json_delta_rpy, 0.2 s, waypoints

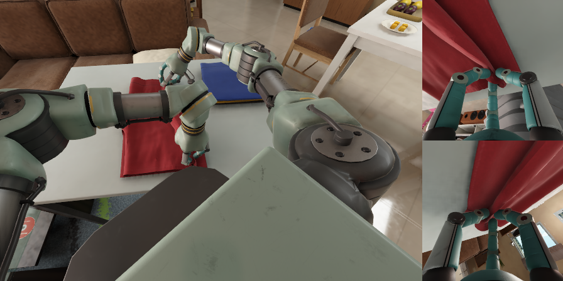R 697 -313 34, 39 55 -74, 19 74 65, 10, tips 0 -16 145, 10 6 144, -10 6 144. L 324 -177 29, 7 11 -99, -51 -85 -14, 11, tips 0 15 145, 11 -7 145, -12 -7 145. Base. Head -41 56. Camera 79 -50 523, 42 -37 -83, -66 -75 0

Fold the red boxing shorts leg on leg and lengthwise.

{"right": {"position": {"x": -3.0, "y": -4.3, "z": 1.7}, "rotation": {"roll": -2.8, "pitch": 2.0, "yaw": 0.0}, "grip": 0.23, "thumb": {"thumb_x": 0.0, "thumb_y": -8.6, "thumb_z": 1.7}, "index": {"index_x": 12.4, "index_y": 6.4, "index_z": 2.7}, "middle": {"middle_x": -11.0, "middle_y": 6.2, "middle_z": 2.1}}, "left": {"position": {"x": -3.1, "y": -6.0, "z": 0.4}, "rotation": {"roll": -1.4, "pitch": 0.7, "yaw": 0.0}, "grip": 0.24, "thumb": {"thumb_x": 0.0, "thumb_y": 9.6, "thumb_z": 0.8}, "index": {"index_x": 10.5, "index_y": -6.1, "index_z": 1.3}, "middle": {"middle_x": -9.6, "middle_y": -5.9, "middle_z": 1.3}}, "base": {"forward": 0.1, "left": 0.5, "turn_left": 0.0}, "head": {"pan": 0.3, "tilt": 0.1}}
